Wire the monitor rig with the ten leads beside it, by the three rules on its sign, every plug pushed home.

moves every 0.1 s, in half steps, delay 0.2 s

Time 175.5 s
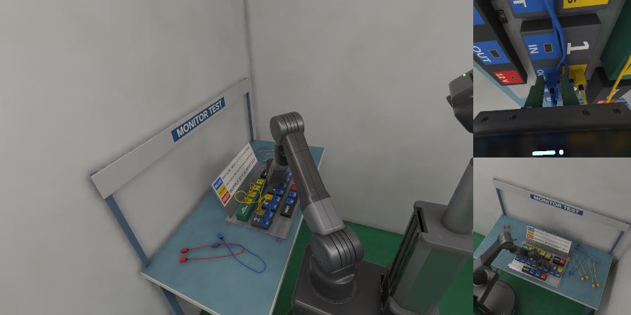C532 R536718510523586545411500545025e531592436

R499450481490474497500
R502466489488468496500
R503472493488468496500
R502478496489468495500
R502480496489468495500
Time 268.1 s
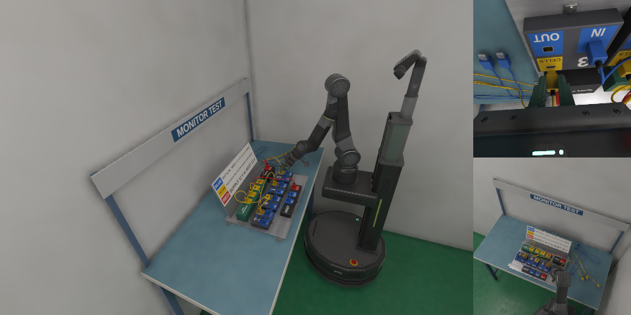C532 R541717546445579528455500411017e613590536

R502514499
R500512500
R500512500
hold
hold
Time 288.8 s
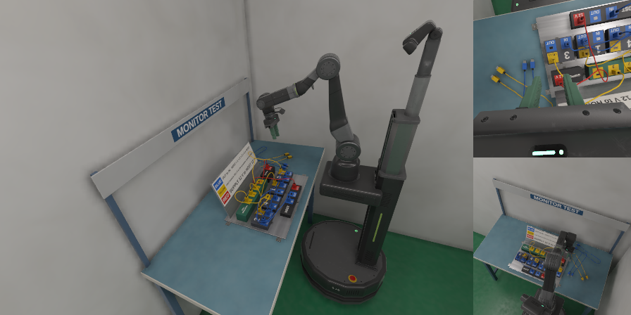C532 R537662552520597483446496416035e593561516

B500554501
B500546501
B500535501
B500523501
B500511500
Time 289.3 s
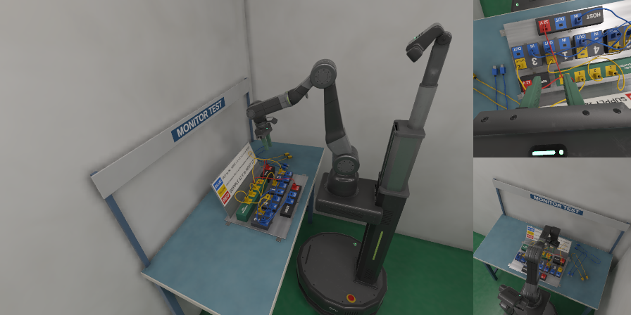C532 R521662521520597483447497416035e579561488

hold
hold
hold
hold
hold
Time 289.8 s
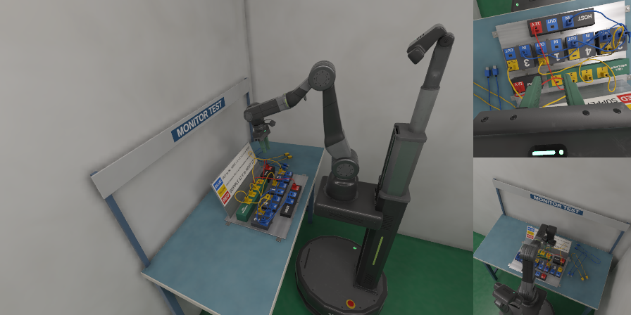C532 R518662516520597483447496416035e576561483

B495505500
B485515500
B474527500
B467534500
B466534500
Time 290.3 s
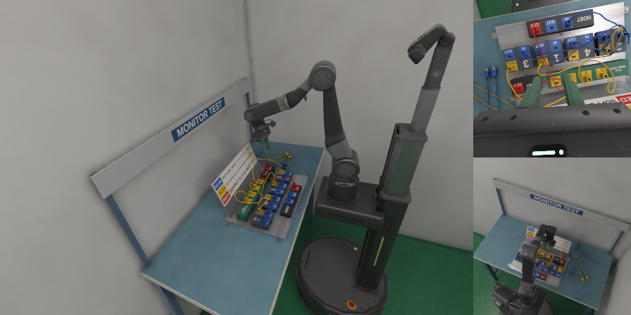C532 R519663513520596483447496416035e577561479

B472529500
B482518500
hold
hold
hold
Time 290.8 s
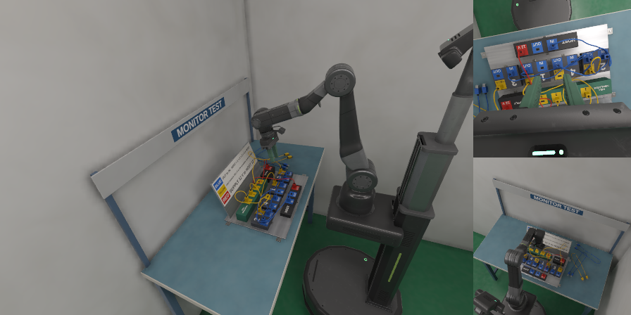C532 R526662492520597484447497416035e584561459

hold
hold
hold
hold
R507506517500502500509
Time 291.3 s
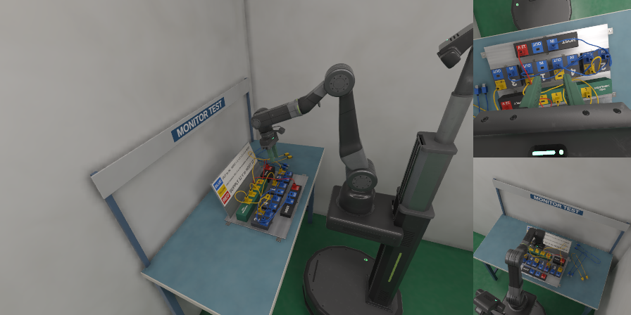C532 R526662492520597483447496416035e584561459

R512516538499502498500
R521530568497504495500
R526542592494506495500
R532550605493510493500
R533552606494510492500
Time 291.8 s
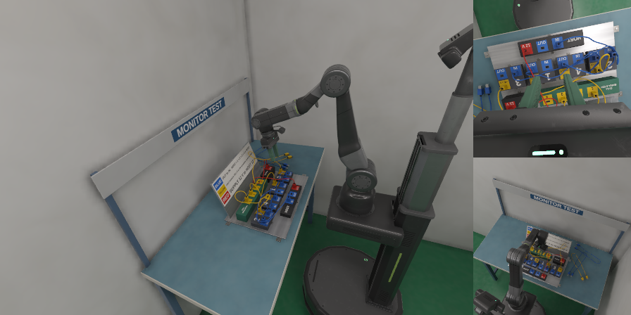C532 R528666499521596482445496416044e581563463

R532552605493510490500
R531554603492512489500
R533556602491514487500
R533558599489516488500
R532562597488518486500
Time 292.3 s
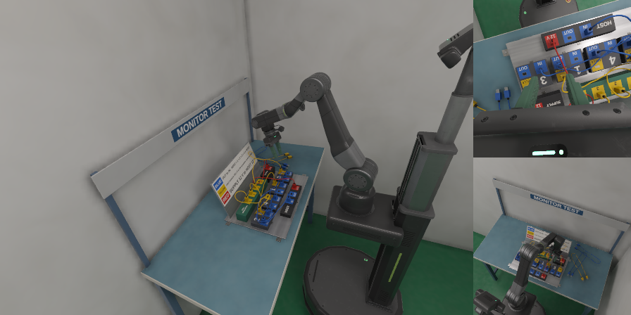C532 R536680528527592472437495423044e569574484

R530564594487518485500
R529570590486520483500
R527574584485522482500
R526582575485522482500
R522584563485522482500
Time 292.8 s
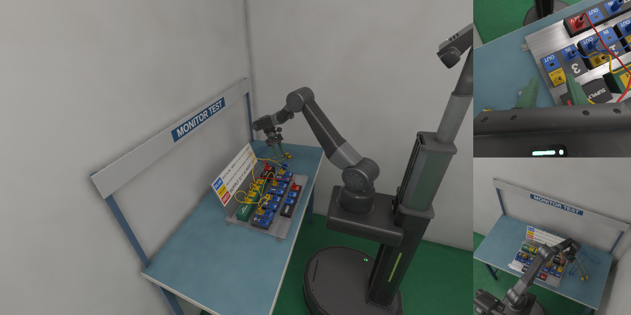C532 R544697554533584456424495435044e561596512

R514578541490516485500
R509566523493510490500
R503542508
R501522502
R500506497
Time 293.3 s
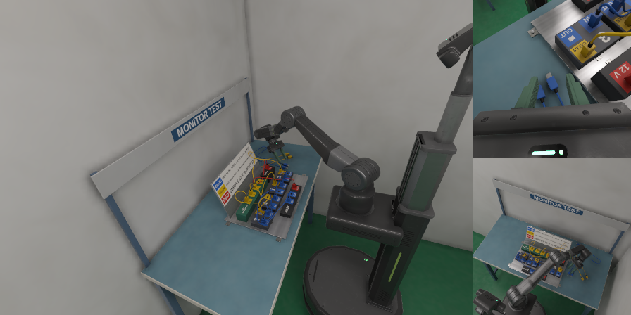C532 R548718569535572440414500449044e557625531

hold
hold
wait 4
R500496497
hold
hold
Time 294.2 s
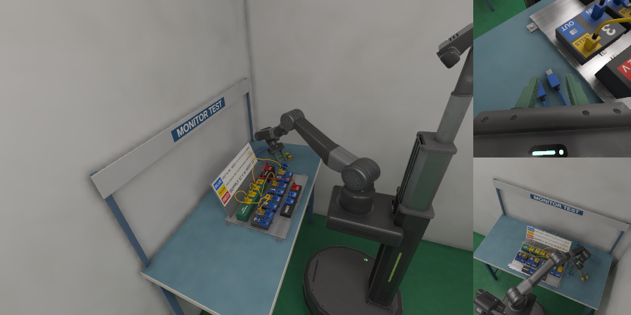C532 R549721569535572440414500449044e557627532

hold
R500498497500502500488
hold
hold
hold
hold
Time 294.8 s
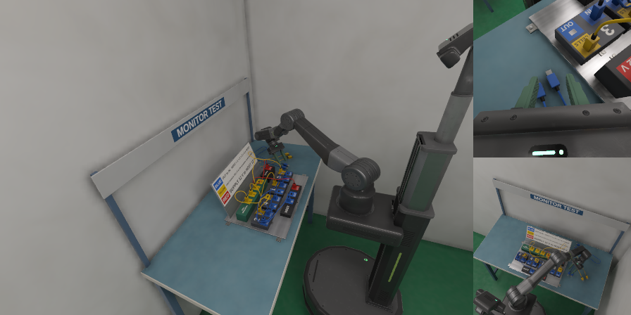C532 R549721569535572440413500450044e557627532

hold
R502506496
R503516490
R505528487
R507536485
R505536487502500499500
R503524490
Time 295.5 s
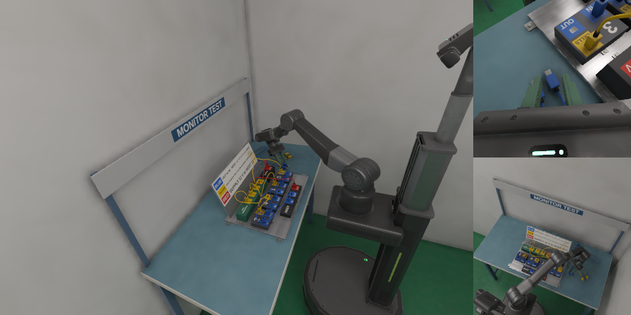C532 R549724568535572440413500450032e557628532

R503522490501500502468
hold
R503522490498500504500
hold
R503516493
